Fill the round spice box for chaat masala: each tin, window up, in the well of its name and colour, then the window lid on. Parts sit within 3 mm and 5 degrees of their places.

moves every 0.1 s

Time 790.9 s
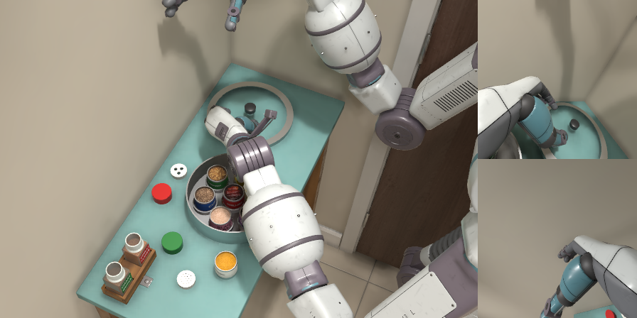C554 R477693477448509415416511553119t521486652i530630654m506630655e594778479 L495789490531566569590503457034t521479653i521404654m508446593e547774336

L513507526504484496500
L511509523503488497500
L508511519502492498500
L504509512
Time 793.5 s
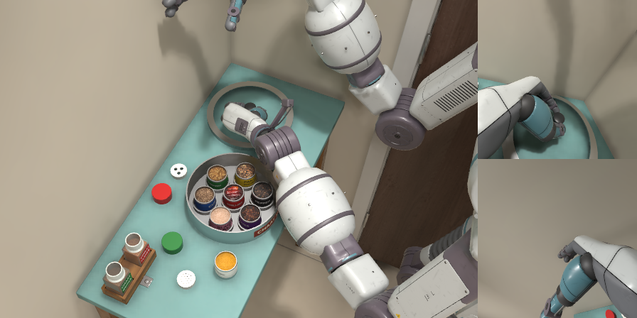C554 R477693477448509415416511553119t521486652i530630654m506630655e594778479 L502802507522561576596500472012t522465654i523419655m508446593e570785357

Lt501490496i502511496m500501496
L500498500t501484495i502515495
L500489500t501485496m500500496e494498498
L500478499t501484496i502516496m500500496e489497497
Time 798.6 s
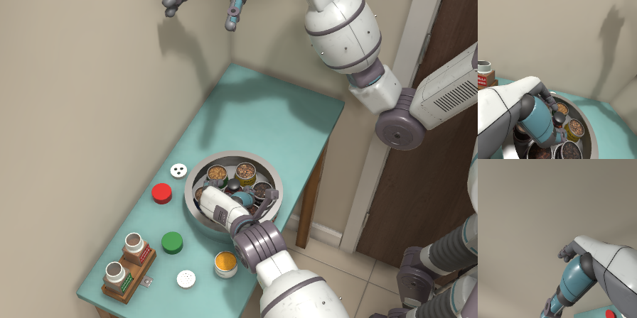C554 R477693477448509415416511553119t521486652i530630654m506630655e594778479 L491791439523561576596498472028t521476653i522408655m509447589e564762292

L501486499m500499502
L503472497
L511462492m500500501
L521458486
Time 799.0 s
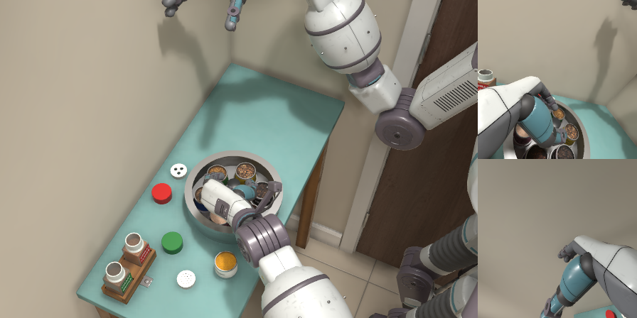C554 R477693477448509415416511553119t521486652i530630654m506630655e594778479 L493781437523561576596498472029t521476653i522407655m509446592e564760290

L526458481
L528463479e509479471
L525470482
L519477487
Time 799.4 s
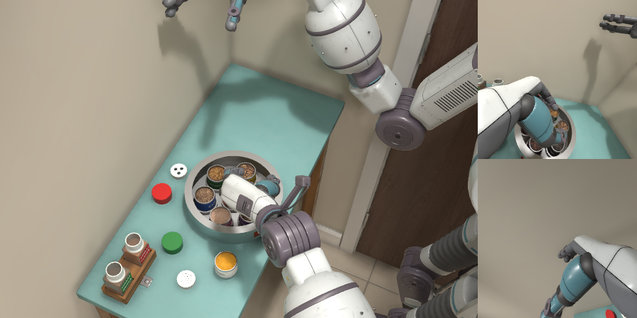C554 R477693476448509415416511553119t521486652i530630654m506630655e594778479 L504765429523561576596499472029t521476653i522407655m509446593e568752279

L511487493
L504495497
L501499499
hold
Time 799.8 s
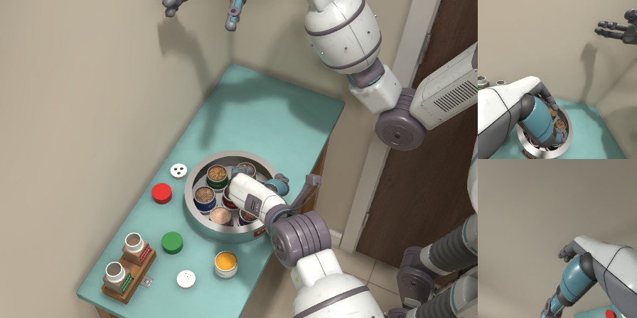C554 R477693477448509415416511553119t521486652i530630654m506630655e594778479 L507761427523561576596499472029t521476653i522407655m509446593e569750276

hold
hold
hold
hold
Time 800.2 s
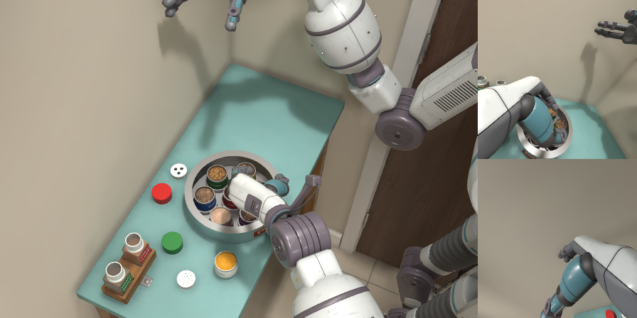C554 R477693477448509415416511553119t521486652i530630654m506630655e594778479 L507761427523561576596499472029t521476653i522407655m509446593e569750276

hold
hold
hold
hold
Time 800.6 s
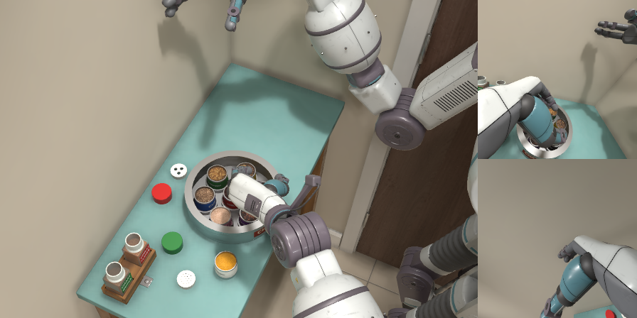C554 R477693477448509415416511553119t521486652i530630654m506630655e594778479 L507761427523561576596498472029t521476653i522407655m509446593e569750276

done
